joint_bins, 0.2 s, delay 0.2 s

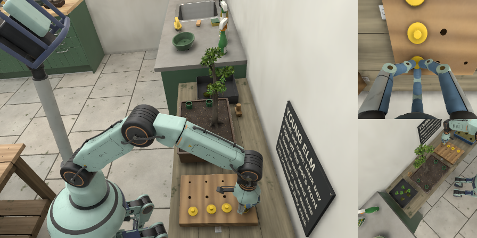R joints 41 38 71 8 62 -74, 441 -396 54, 0 0 -100, 87 49 0, 8, tips 0 -13 146, 10 5 146, -10 6 146. Torso joints 160. Base. Camera 118 -694 911, 28 68 -68, 87 -47 -12

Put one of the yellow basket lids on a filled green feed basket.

129 121 121 127 142 129 0 128 128 128 128 128 128 128 128 128 128 128 128 128
